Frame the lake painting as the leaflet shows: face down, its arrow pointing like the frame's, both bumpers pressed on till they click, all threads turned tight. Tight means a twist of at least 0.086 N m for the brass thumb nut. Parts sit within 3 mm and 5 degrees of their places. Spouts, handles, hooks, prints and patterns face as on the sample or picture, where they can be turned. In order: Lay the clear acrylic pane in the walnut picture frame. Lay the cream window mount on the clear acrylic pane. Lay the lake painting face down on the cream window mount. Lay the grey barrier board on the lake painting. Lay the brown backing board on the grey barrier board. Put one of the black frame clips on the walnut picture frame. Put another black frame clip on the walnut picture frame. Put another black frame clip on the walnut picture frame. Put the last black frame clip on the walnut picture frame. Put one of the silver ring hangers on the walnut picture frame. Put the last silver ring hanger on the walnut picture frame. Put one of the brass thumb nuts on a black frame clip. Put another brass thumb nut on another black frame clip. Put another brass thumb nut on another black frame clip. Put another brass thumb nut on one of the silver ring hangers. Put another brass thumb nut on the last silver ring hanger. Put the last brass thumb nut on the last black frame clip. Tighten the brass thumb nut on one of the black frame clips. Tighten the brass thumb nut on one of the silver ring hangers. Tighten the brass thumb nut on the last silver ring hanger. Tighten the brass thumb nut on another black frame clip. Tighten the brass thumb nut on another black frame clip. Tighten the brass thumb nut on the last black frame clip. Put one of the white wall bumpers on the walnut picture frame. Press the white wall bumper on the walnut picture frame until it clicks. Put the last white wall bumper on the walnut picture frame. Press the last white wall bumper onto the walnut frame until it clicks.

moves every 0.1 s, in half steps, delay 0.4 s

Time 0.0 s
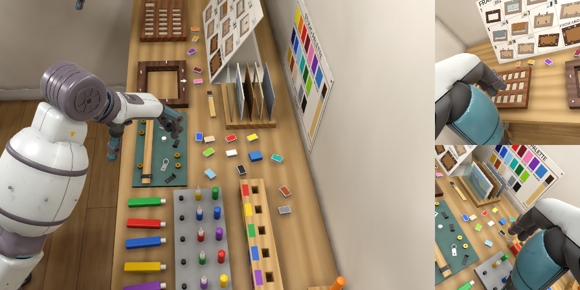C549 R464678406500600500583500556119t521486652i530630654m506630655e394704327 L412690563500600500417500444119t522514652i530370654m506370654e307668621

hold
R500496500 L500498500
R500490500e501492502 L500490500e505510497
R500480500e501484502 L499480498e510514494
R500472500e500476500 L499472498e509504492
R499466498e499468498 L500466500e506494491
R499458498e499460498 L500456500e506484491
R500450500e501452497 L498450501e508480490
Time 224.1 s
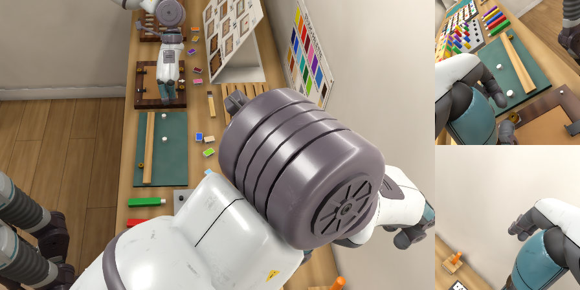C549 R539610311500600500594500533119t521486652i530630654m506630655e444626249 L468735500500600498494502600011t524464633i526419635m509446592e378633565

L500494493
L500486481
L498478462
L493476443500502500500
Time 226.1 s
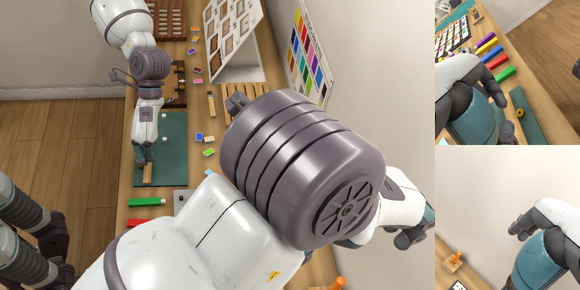C549 R539610310500600500594500533119t521486652i530630654m506630655e444626249 L456735438500600499497501600011t524464633i526419635m509446592e402643553

hold
L500502500
L494508501
L489516502
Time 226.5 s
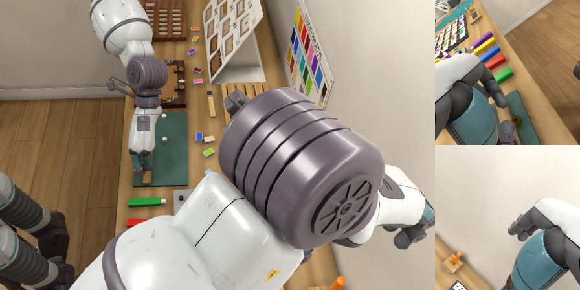C549 R539610311500600500594500533119t521486652i530630654m506630655e444626249 L455738436500600498497502600011t524464633i526419635m509446592e402644553

L489520502
L494522501
L498522501
L500518500
L502510499
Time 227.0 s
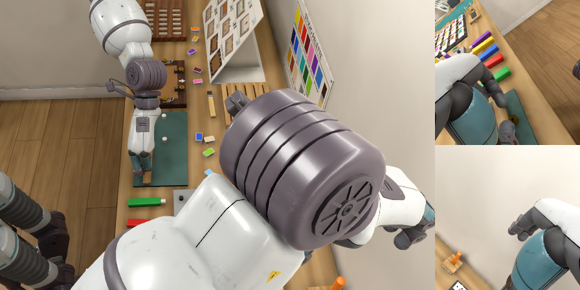C549 R539610311500600500594500533119t521486652i530630654m506630655e444626249 L454740436500600498497502600011t524464633i526419635m509446592e401646553

hold
L501502502i500500501
Lt499499501i500501501
Lt499496501i500504501
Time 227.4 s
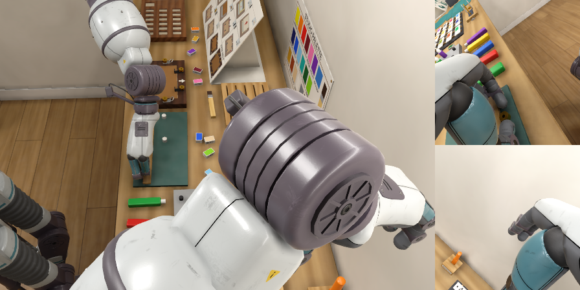C549 R539610311500600500594500533119t521486652i530630654m506630655e444626249 L453744436500600498497502600011t525464633i526419635m509446592e401647552

hold
L501502502i500505500
Lt499497500i500505500
L502500499i500505500
L502500499t499497499i500505500
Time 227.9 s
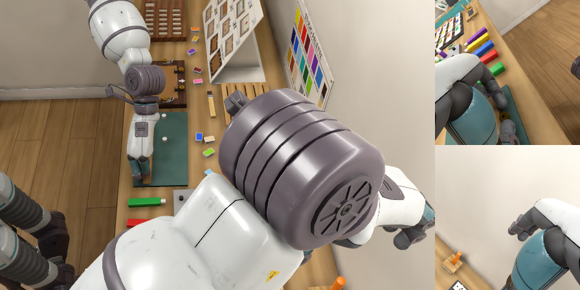C549 R539610311500600500594500533119t521486652i530630654m506630655e444626249 L453744436500600498497502600008t525462634i526422635m509446592e401647552

L502502499t499501499i500501500
Lt500499499i500501499m500500499
Lt500498498i500502498m500501496
Lt500496499i500503499
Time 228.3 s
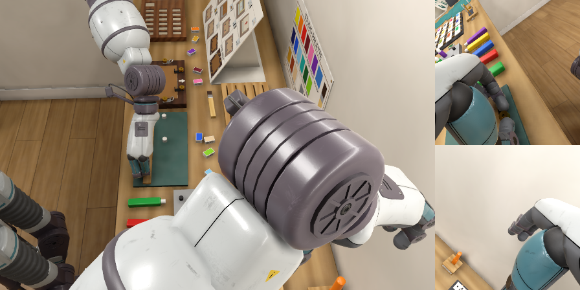C549 R539610311500600500594500533119t521486652i530630654m506630655e444626249 L453744436500600498497502600003t525460634i527427636m509446592e401647552

Lm500500496
L500500500m500500496
Lm500500496
Lm500500496
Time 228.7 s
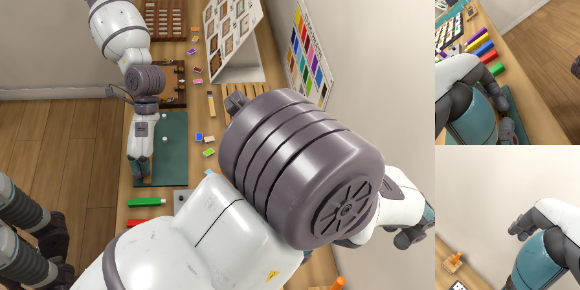C549 R539610311500600500594500533119t521486652i530630654m506630655e444626249 L453744436500600498497502600002t525459633i527428635m509446590e401647552

Lt500498499m500499497
L500498500m500499499
L500494500
L501488502i500502499m500500501
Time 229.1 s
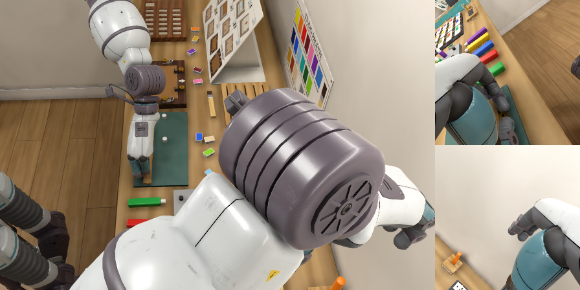C549 R539610311500600500594500533119t521486652i530630654m506630655e444626249 L453744436500600498497502600002t525459633i527428635m509446585e401647552

L500480504
L502474515
L503470531
L504470552
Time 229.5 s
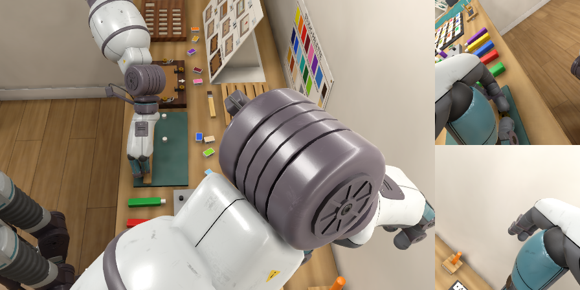C549 R539610311500600500594500533119t521486652i530630654m506630655e444626249 L453743436500600498497502600002t524459633i527428635m509445584e401647552

L503470571
L502474583e452460532
L499476590501498502500
L494480590
